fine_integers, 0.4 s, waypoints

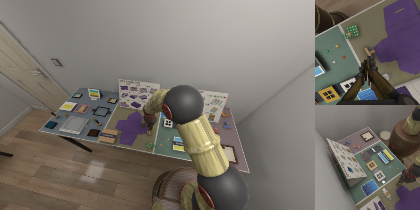R 442 334 93, 1 1 -100, 38 92 1, 0. Base. Camera 51 209 928, 61 11 -79, 18 -98 0
44193,33414,9330,6097,30761,98,0,0,0,0

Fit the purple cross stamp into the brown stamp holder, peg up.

44241,35963,9330,10553,27089,-2690,3922,37,22,8
